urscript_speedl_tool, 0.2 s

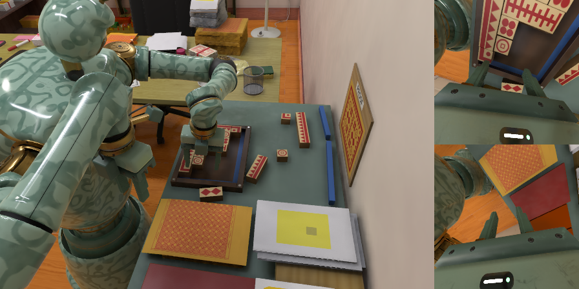R -189 470 393, 0 100 -1, 87 0 -49, 39. L -81 649 630, -11 99 1, 99 11 -8, 72. Base. Camera 1511, -4 68 74, 100 6 0

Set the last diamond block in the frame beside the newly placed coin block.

speedl(in_tool([0.000, 0.000, 0.000, 0.00, 0.00, 0.00]), a=5) # right
rq_move(164) # right
speedl(in_tool([-0.186, 0.076, -0.004, -0.33, -0.04, -0.38]), a=5) # left
rq_move(89) # left
set_base([0.000, 0.000, 0.00])
